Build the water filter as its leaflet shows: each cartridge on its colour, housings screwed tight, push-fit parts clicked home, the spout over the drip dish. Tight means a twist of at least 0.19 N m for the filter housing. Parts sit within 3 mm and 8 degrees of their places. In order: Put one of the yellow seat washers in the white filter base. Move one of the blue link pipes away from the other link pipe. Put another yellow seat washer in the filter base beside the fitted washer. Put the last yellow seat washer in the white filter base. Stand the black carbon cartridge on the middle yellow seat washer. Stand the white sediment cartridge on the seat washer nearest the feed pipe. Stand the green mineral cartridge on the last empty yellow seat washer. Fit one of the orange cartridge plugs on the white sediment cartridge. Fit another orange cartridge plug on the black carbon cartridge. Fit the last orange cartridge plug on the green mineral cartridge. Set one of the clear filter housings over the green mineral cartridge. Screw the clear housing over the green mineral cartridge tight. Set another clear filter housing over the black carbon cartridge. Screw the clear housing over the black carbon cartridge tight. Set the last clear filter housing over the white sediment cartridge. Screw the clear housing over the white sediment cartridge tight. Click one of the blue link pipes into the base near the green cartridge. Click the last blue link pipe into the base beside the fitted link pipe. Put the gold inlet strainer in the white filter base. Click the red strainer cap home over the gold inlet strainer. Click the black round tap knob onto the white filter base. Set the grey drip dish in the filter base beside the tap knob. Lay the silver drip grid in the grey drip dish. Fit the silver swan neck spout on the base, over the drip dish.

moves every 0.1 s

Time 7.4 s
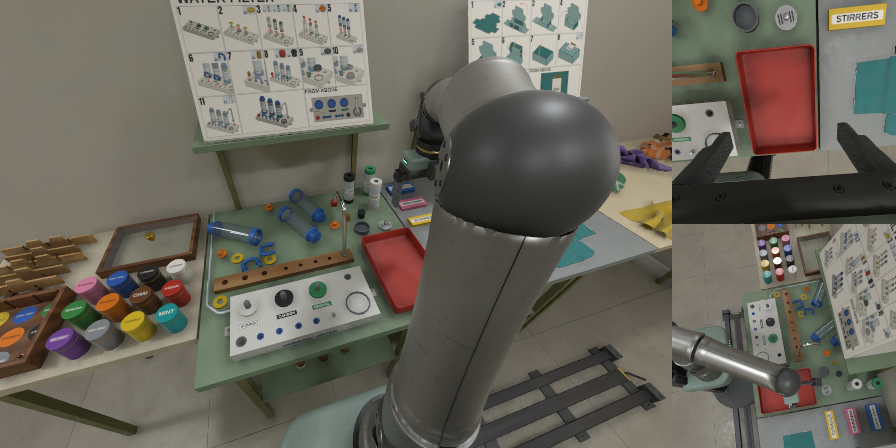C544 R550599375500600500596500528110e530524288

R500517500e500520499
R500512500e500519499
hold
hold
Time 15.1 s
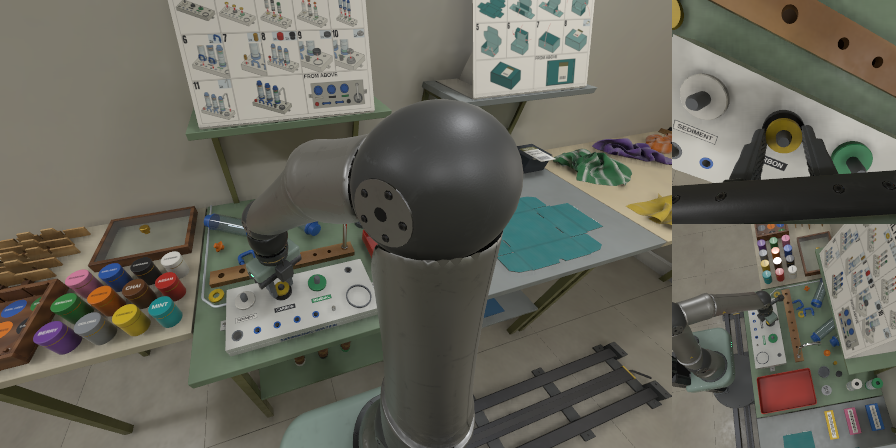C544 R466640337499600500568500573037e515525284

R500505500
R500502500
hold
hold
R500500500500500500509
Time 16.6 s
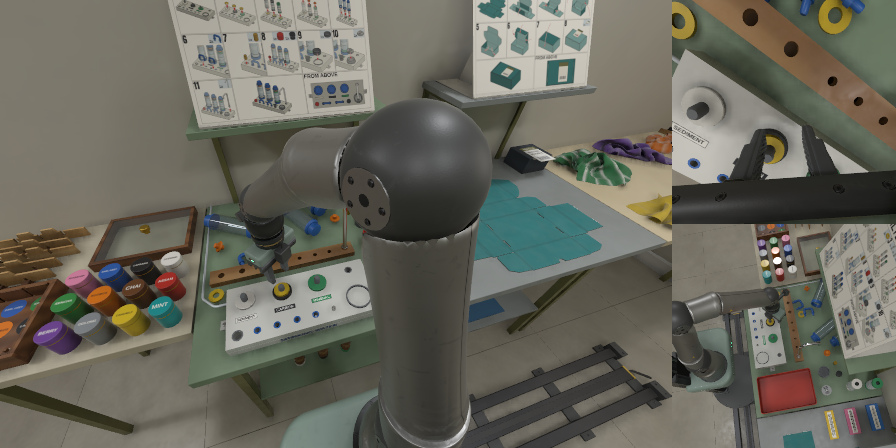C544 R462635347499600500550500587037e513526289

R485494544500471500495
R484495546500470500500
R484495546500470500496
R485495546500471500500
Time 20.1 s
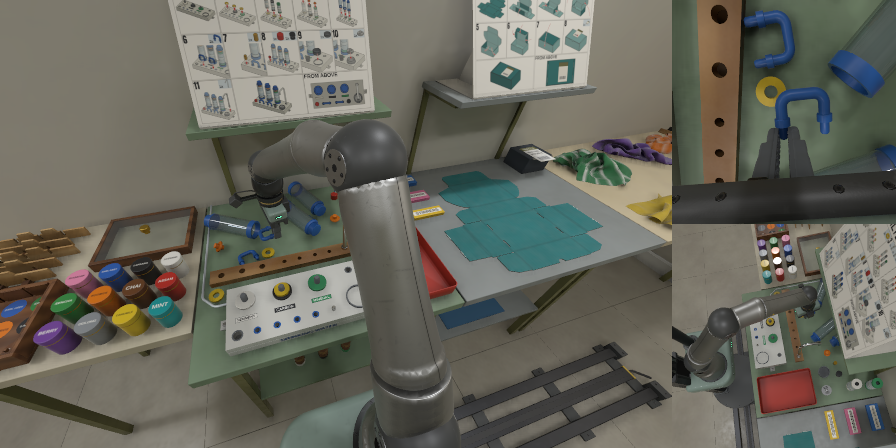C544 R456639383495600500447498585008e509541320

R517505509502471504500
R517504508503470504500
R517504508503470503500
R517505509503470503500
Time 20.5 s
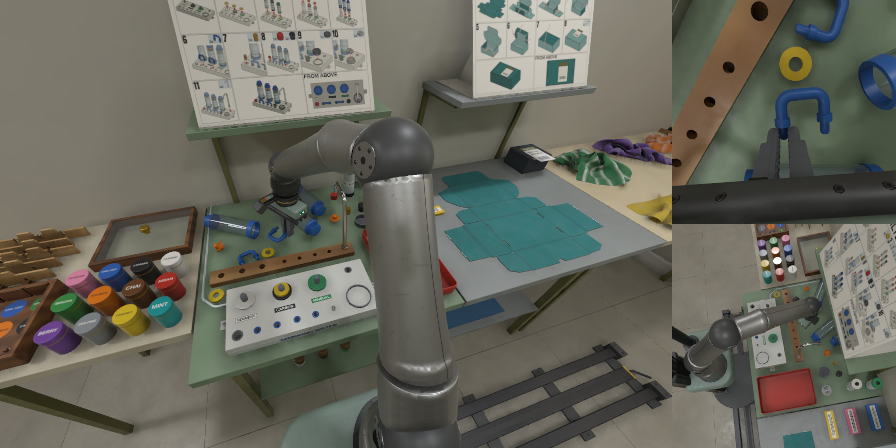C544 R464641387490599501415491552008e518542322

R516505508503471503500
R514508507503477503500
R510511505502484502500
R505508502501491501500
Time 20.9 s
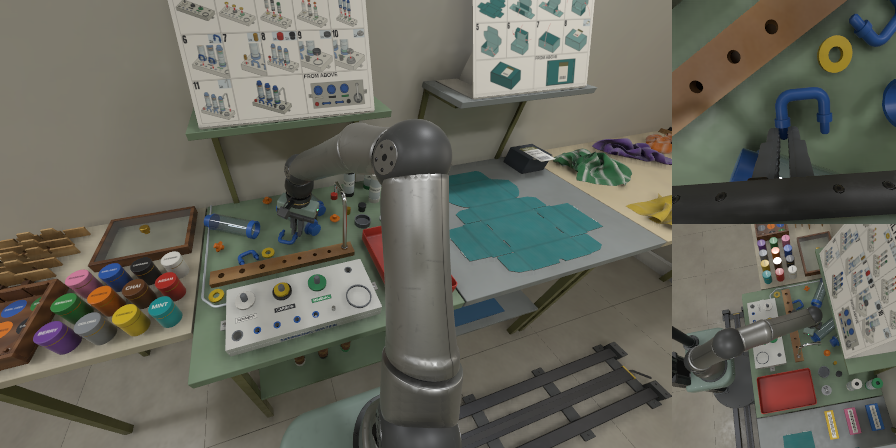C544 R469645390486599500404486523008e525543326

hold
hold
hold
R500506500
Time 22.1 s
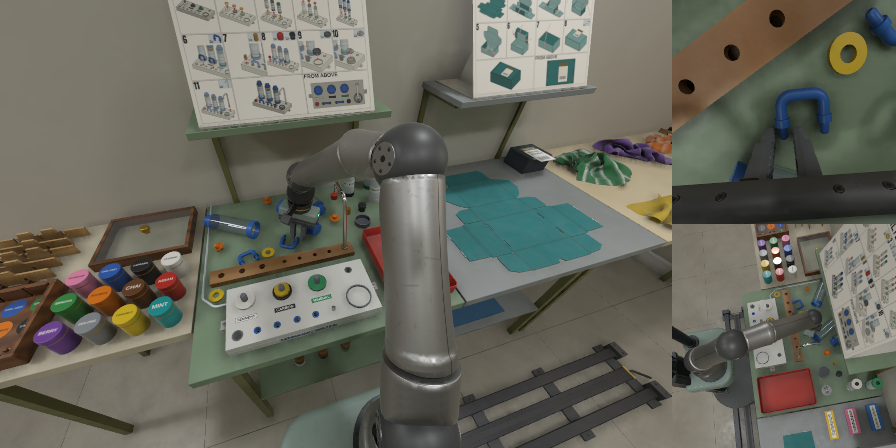C544 R469650390486599500403486522018e525545328

hold
hold
hold
hold
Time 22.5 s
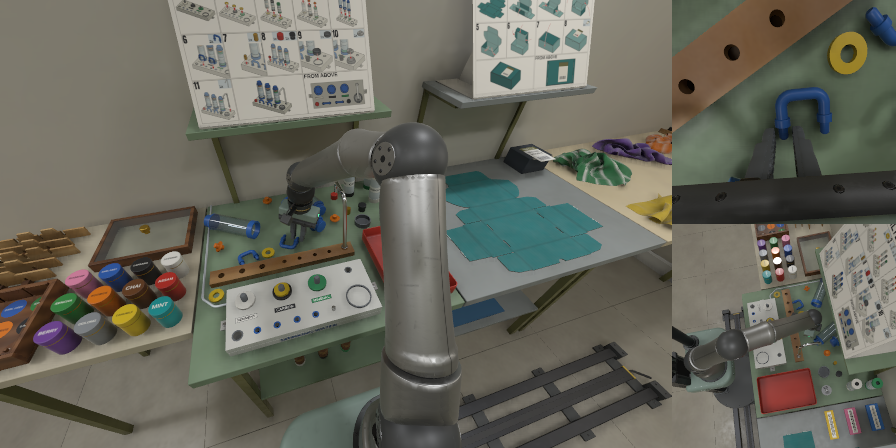C544 R469650390486599500403486522017e525546328

hold
hold
hold
hold
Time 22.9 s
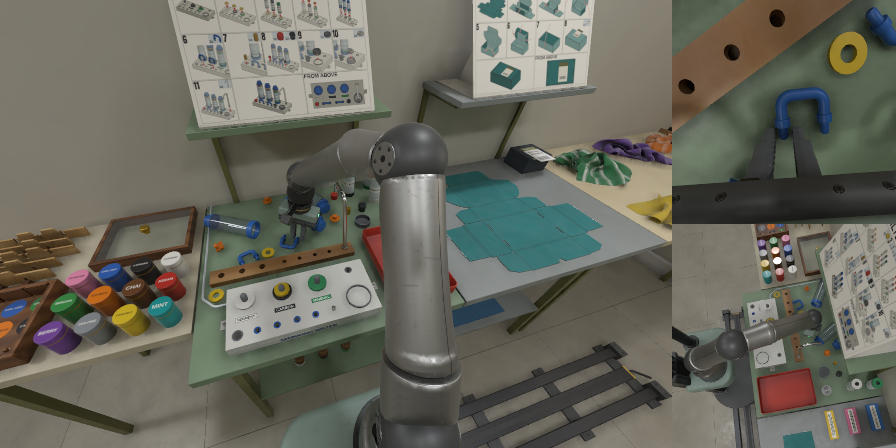C544 R469650390486599500403486522017e525545328

hold
hold
hold
R499492499500501500500
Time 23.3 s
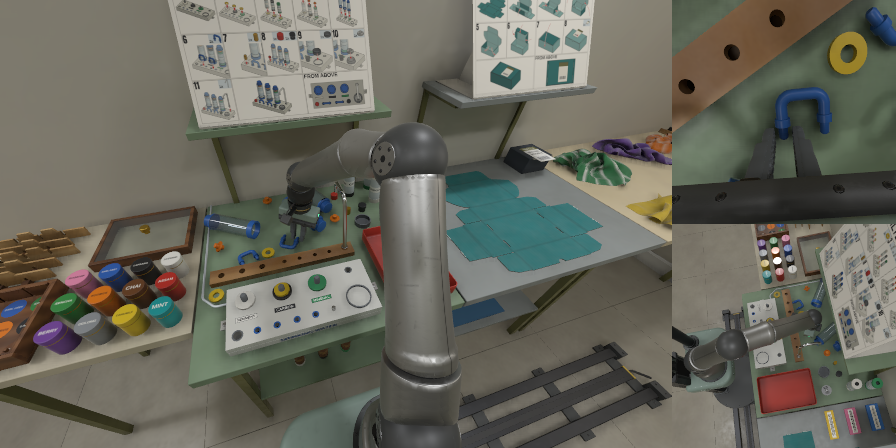C544 R469650390486599500404486522017e525545328

R496485496500503499514
R484481488502508495500
R471479481504513491517
R463477475506517489500
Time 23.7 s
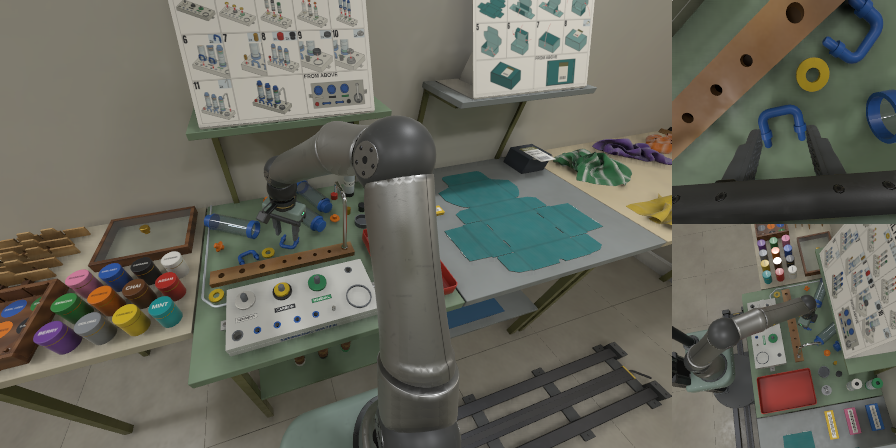C544 R460641384495600506407494536046e518541322

R462478473507519489508
R468488478506515491500
R477499486505511494500
R489503494503506497500
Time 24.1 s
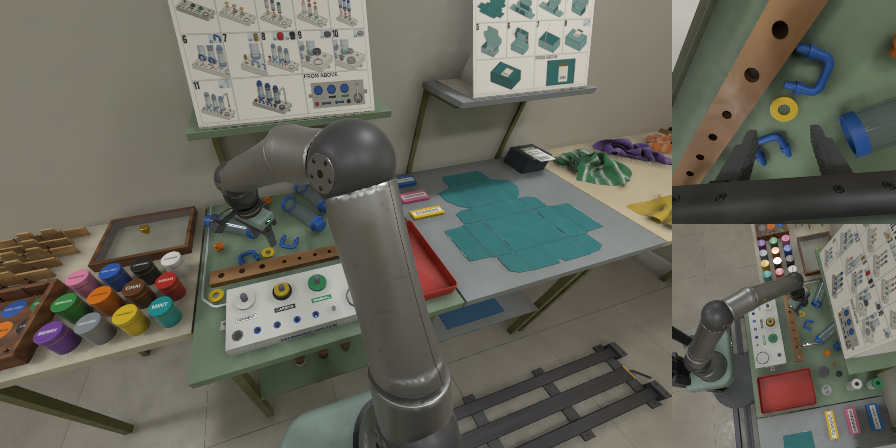C544 R448637375509599514416500555054e504539314

hold
hold
hold
R501513501
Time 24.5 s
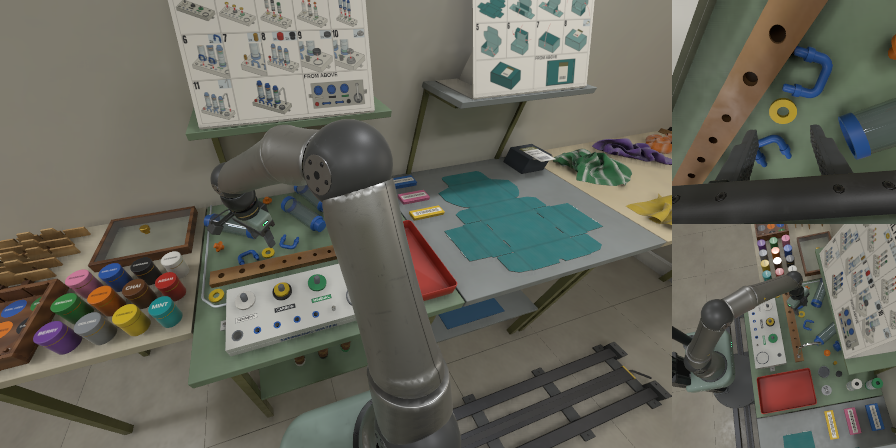C544 R448637375509598515416500555054e503539314

R503525503
R503528504
R503523504
R502517503
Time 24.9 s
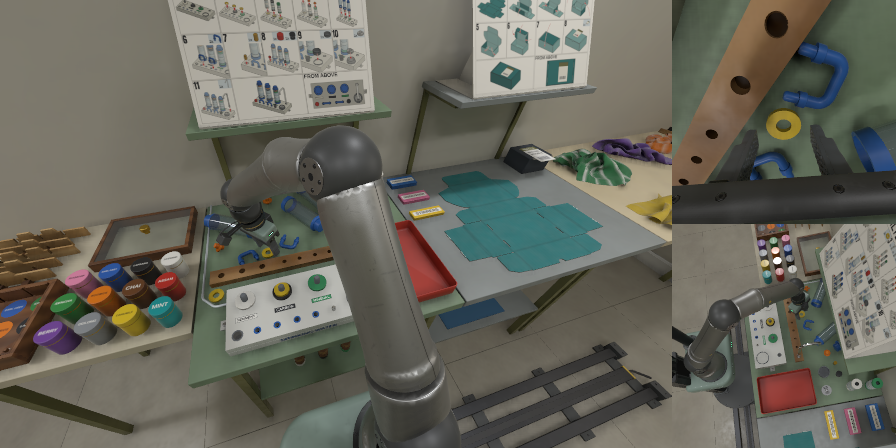C544 R449649377510598515416500555054e501542318

R501510501
R500505500
R500502501
hold
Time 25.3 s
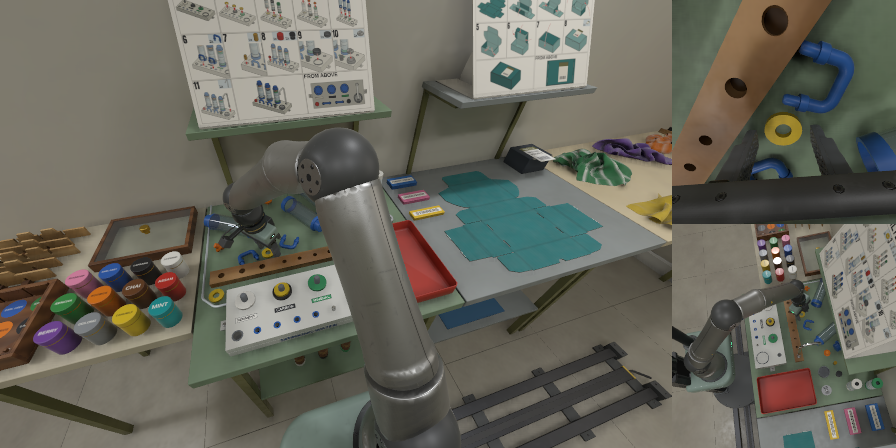C544 R449651377510598515416500555054e501543319

R500500500500500500481
hold
hold
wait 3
R501490499500501500500
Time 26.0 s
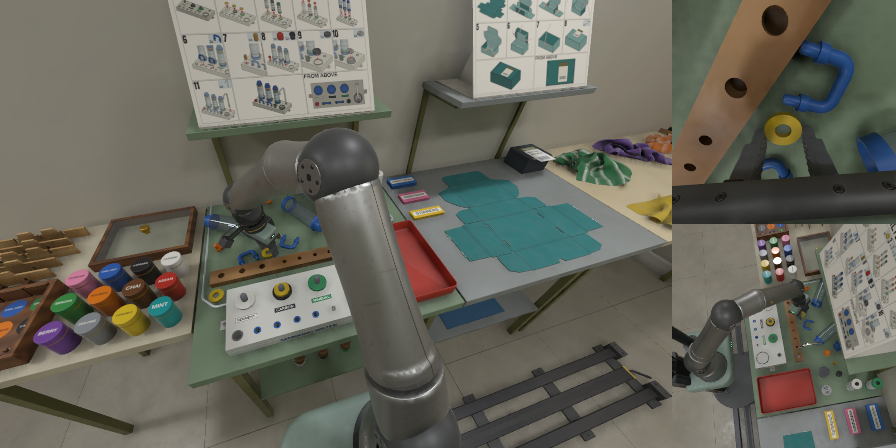C544 R449651377510598515416500555037e501543319

R504480496500502500500
R515474487500506500500
R528472478499510500500
R537473470499514500500
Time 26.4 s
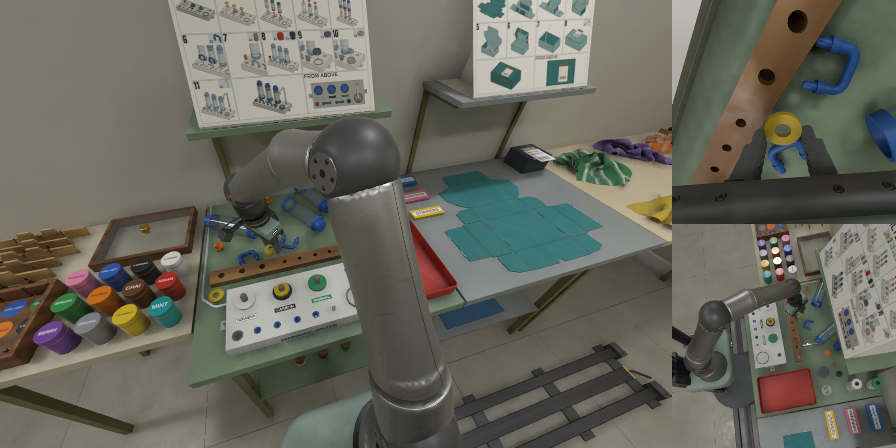C544 R456640372510599513422500562037e506536311

R543477465500516500500
R544479463500516500500
R545480462499517500500
R544482462499517499500
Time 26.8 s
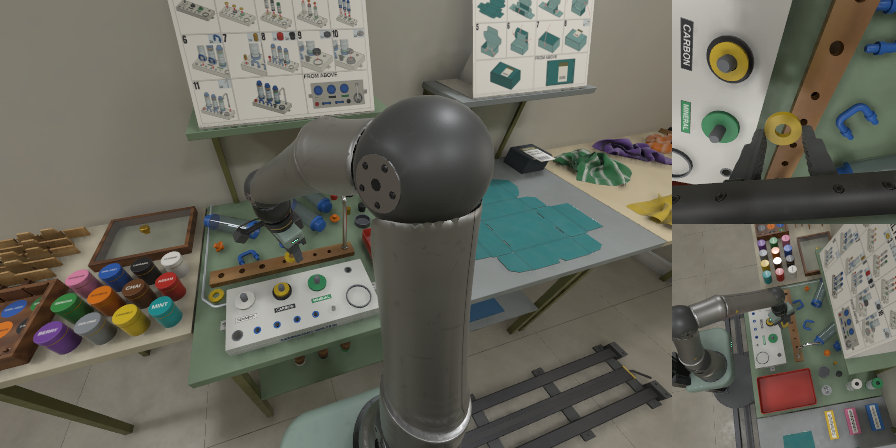C544 R475631356513599510439499580037e517526290

R542486464500516499500
R531503474500512499500
R518519486499507499500
R507517495
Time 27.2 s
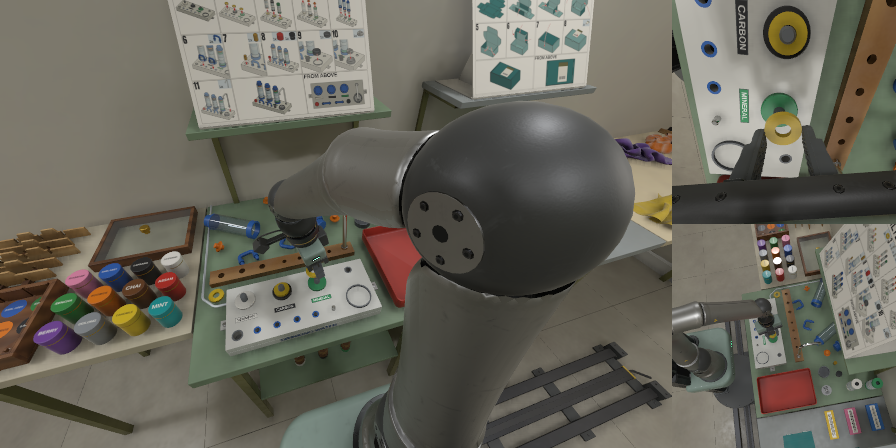C544 R489631344515599508455500589037e522523278

hold
hold
R500500500
R501501500
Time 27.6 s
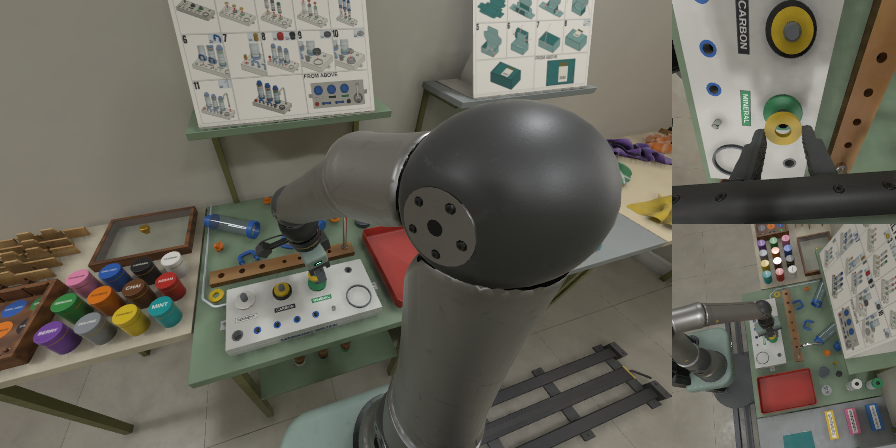C544 R489633344516598507455500589037e522523279

R501505500500500501500
R501510501
R500512501
R500511500
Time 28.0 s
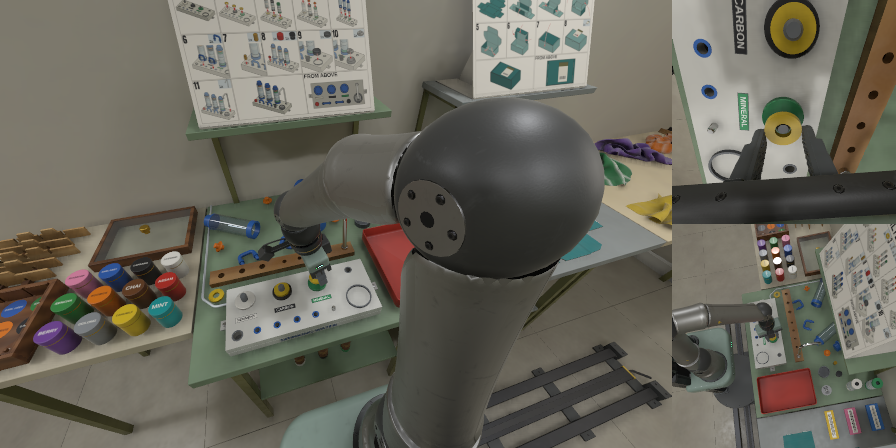C544 R489636344515599507455500589037e521523281

R500510500
R500509500
hold
hold
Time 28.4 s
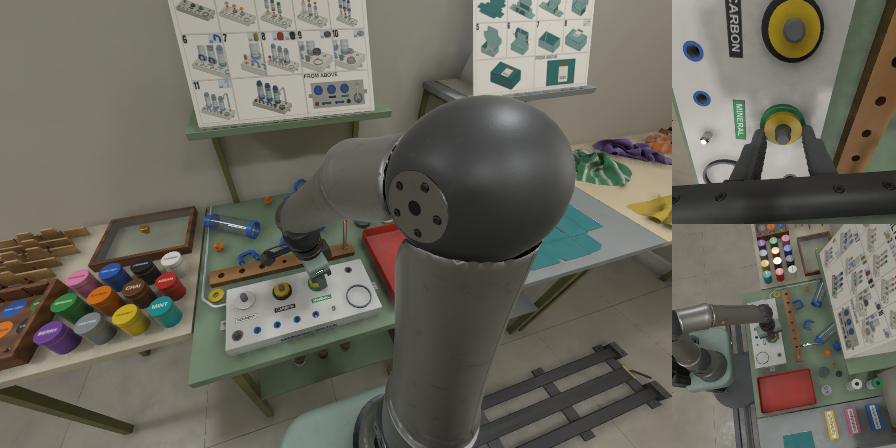C544 R489640344515599507455500589037e521524283

R500500500
hold
R500500500500500500509
hold
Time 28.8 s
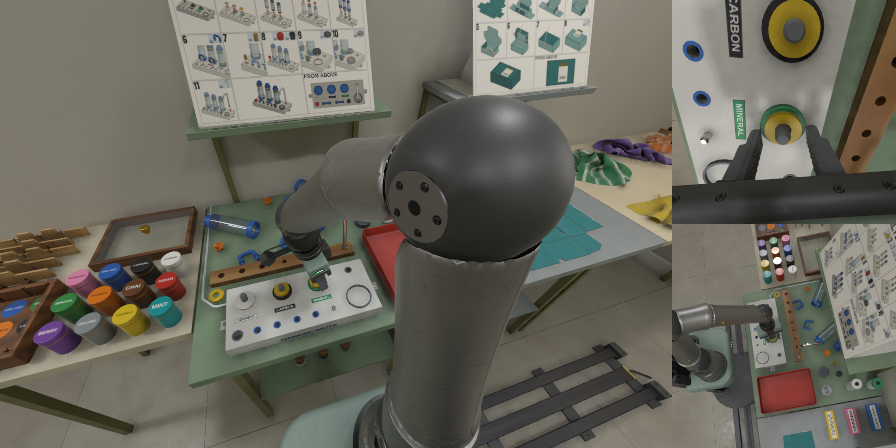C544 R489640344515599507455500589046e521524283

hold
hold
R497493500500501500500
R492487500499504499496
R479485501497512497500
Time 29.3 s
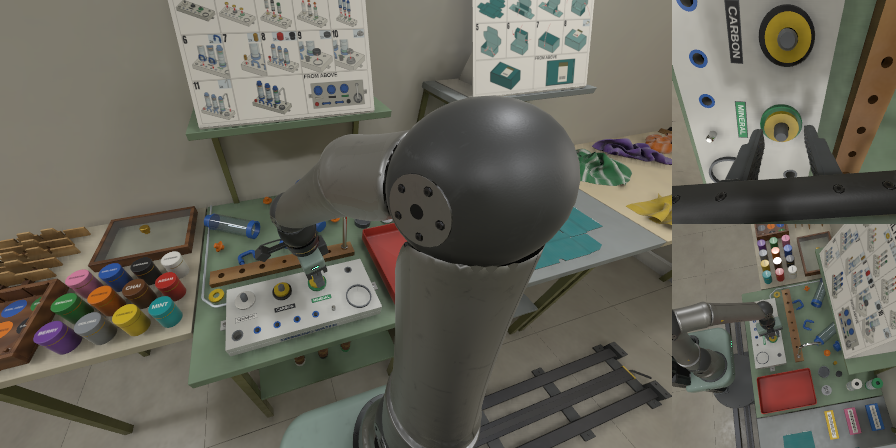C544 R487636344516598505460502592042e520524283

R466487503495521496496
R457489503493526495500
R452490503493528494496
R450493503494529492500
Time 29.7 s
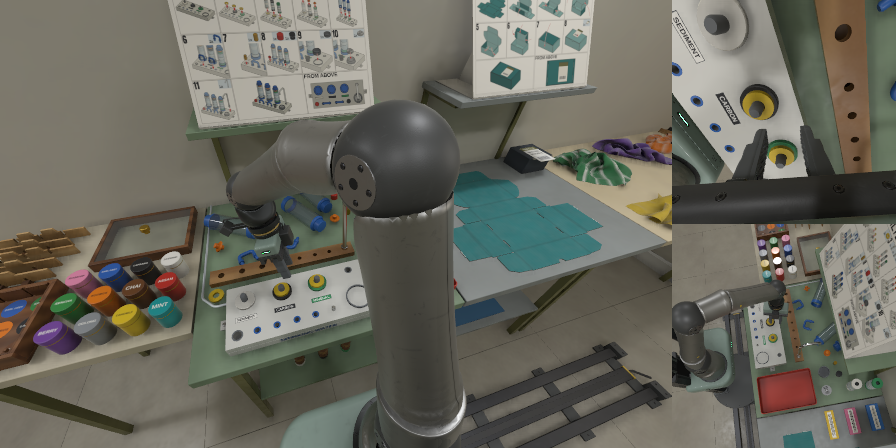C544 R467631345524596488499513599033e512528296

R450496503495529489496
R449498504495528488500
R449501504495528488496
R450504503496528487500
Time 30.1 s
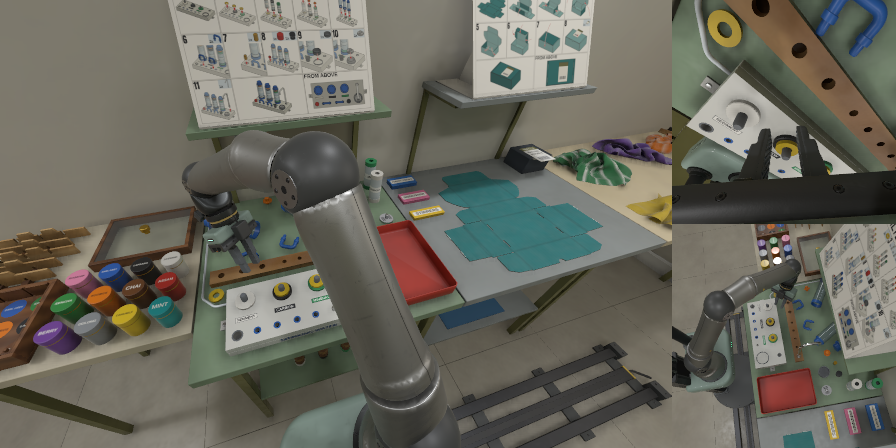C544 R444630347532589468544516588025e494542312

R450507503496527486496
R450509504497526484500
R453512503497525484500
R465516498498520487500
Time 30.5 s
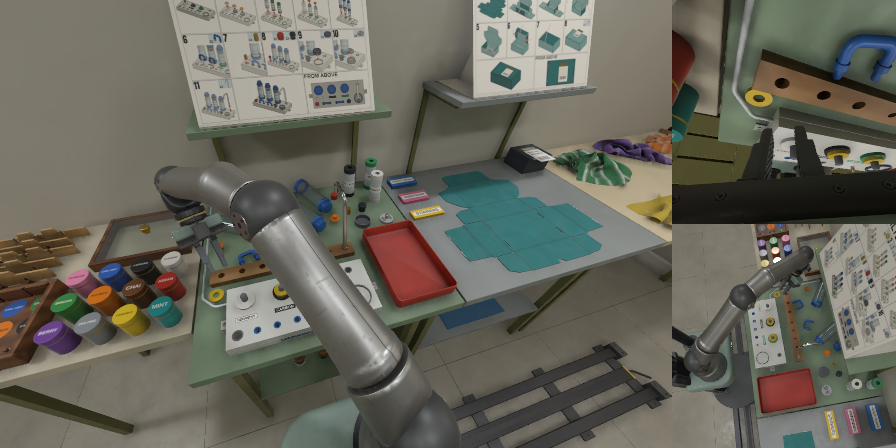C544 R424635348537579451576505564021e474564322

R480518496499513491500
R491511496499507496500
R497504499500502499497
hold
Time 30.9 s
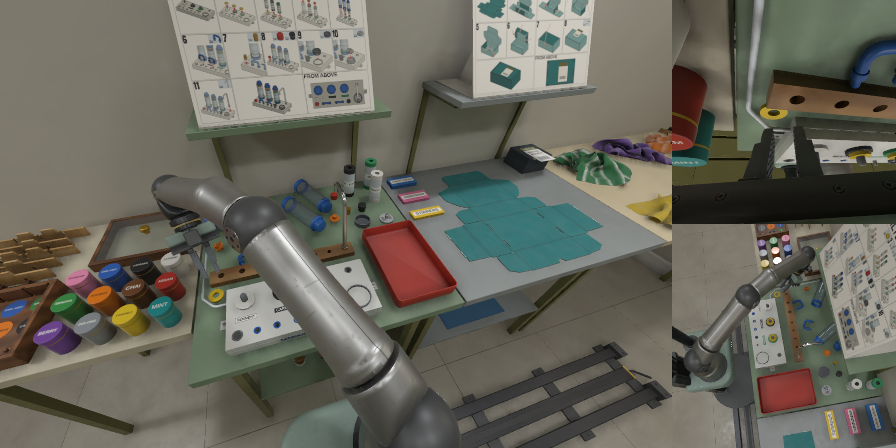C544 R420639346537577447582500557018e468573324

hold
hold
hold
hold
R505509494
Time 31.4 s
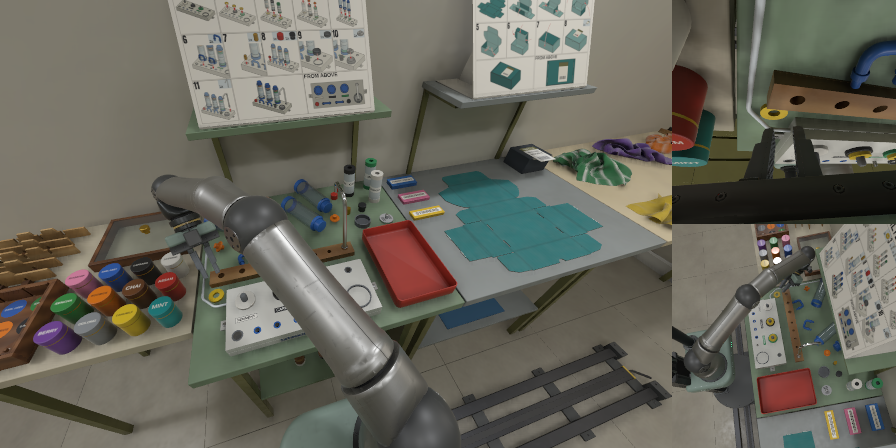C544 R420639346537577448582500558018e468573324

R509518488
R510520486
R509518487
R507513491
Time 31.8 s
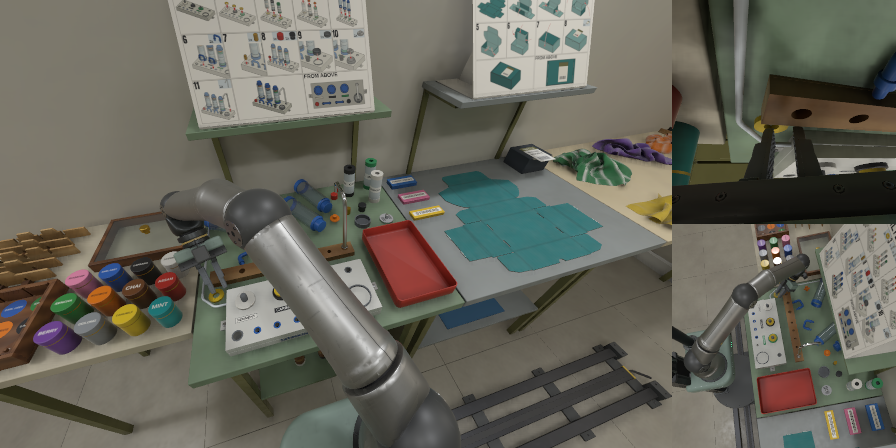C544 R424648340537577447582500558018e470568323

R504507495500501500500
R502504498
hold
hold
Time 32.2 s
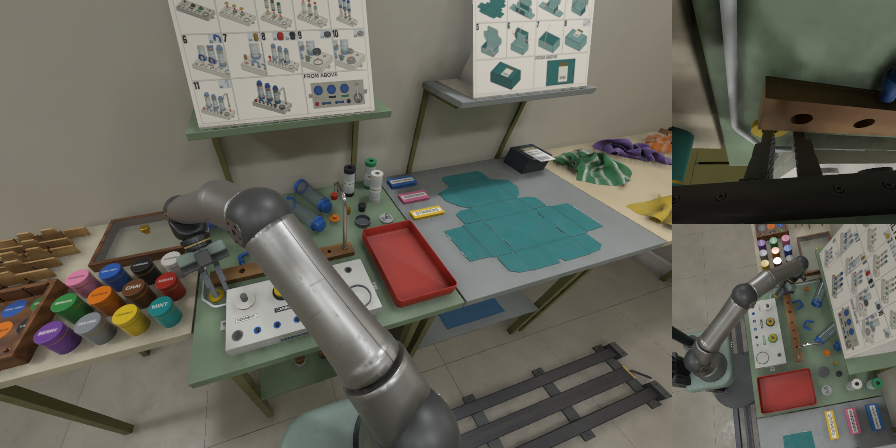C544 R425649339537577447582500557018e471567322

R500500500500500500491
hold
hold
R500500500500500500497
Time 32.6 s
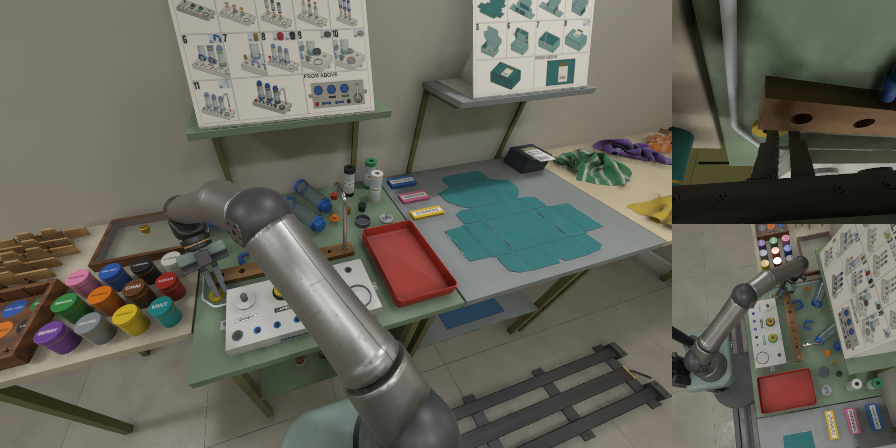C544 R425649339537577447582500557009e471567322

hold
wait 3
R500498500
R502496501
R505497503
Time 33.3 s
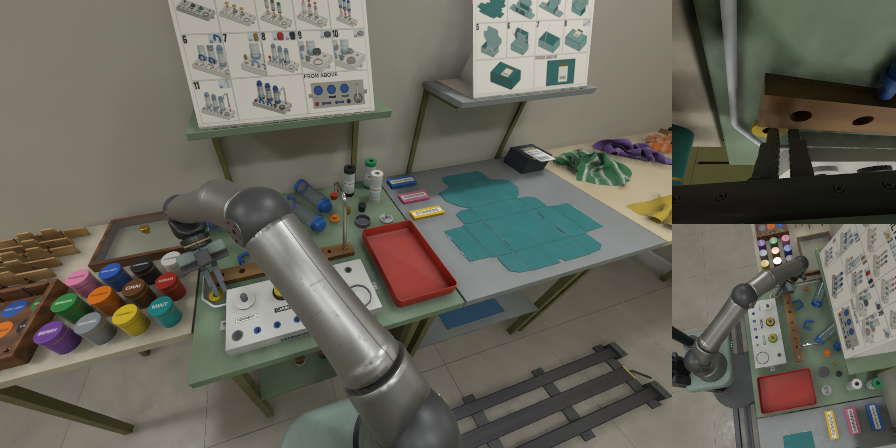C544 R425648339537577447582500557009e471567322

R508500504
R506502504
R504503502
hold
